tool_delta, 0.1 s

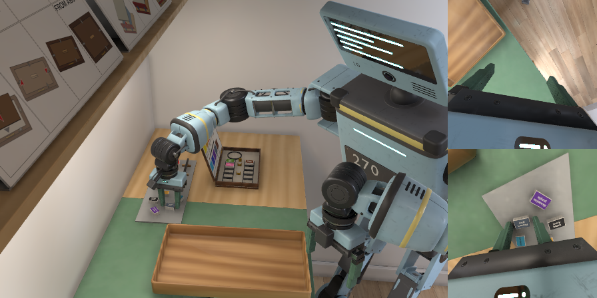R -173 924 1190, 1 100 2, -97 0 25, 42. L 234 705 701, 0 100 0, 56 0 -83, 110. Base. Camera 949, 0 51 86, 100 -1 0

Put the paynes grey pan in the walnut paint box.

R500500500500500500460 L500500500 B500500500
